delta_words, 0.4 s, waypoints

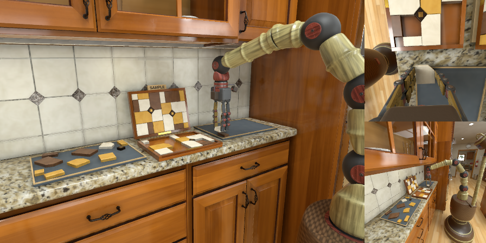R 175 285 1105, 0 100 1, -52 -1 86, 54. Base. Camera 351, 0 23 97, 100 2 0

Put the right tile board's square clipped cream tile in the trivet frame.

R left 119 near 91 tipnear 1 tipleft 1 close 5 B500500500
